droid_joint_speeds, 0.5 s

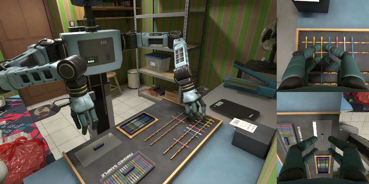R joints 75 45 -71 99 -99 100 40, 490 -191 145, 0 0 -100, -98 -21 0, 26, tips 19 -21 131, 19 21 131, -19 21 131, -19 -21 131. L joints 95 53 -117 95 -118 52 -22, 594 303 58, 47 10 -88, 21 -98 1, 9, tips 19 13 131, 19 -12 131, -19 -13 131, -19 13 131. Torso joints 707. Base. Camera 986 -249 492, -78 45 -43, 51 86 -4

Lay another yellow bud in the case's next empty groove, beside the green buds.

[0.00, 0.00, 0.00, 0.00, 0.00, 0.00, 0.00, 0.76, 0.000, 0.000, 0.000, 0.000, 0.000, 0.000, 0.000, 0.000, 0.000, 0.000, 0.000, 0.000, -0.02, 0.00, 0.00, -0.02, -0.02, -0.02, 0.00, 0.92, 0.000, 0.000, 0.000, 0.000, 0.000, 0.000, 0.000, 0.000, 0.000, 0.000, 0.000, 0.000, 0.000, 0.000, 0.000, 0.000]
